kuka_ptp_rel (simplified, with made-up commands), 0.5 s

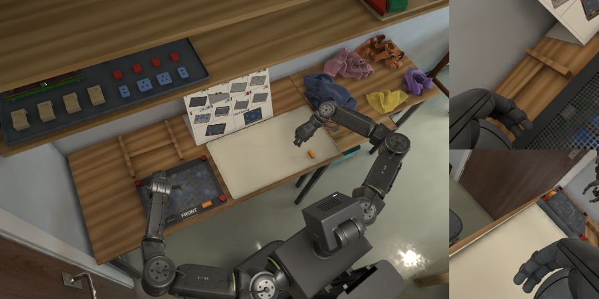R joints 105 75 -113 93 130 -72 -80, 450 -351 97, 0 0 -100, 3 100 0, 26, tips 12 20 104, 20 58 105, 5 58 105, -8 34 56, -18 32 50. L joints 112 56 -120 95 85 -44 27, 599 276 127, -1 0 -100, -97 26 1, 38, tips 13 -14 104, 20 -64 105, 5 -65 105, -8 -34 56, -18 -33 50. Torso joints 604. Base. Camera 78 385 1362, 37 -29 -88, -56 -83 4

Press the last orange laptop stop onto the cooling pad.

R: PTP_REL {A1 -0.27, A2 -0.28, A3 -0.04, A4 -0.51, A5 0.23, A6 0.05, A7 -0.36}
R: GRIP(25.8)
L: PTP_REL {A1 -0.18, A2 -0.23, A3 -0.03, A4 -0.08, A5 -0.41, A6 0.27, A7 0.31}
L: GRIP(37.3)
SET_base({forward -8.2, left -33.1, turn_left -4.20})
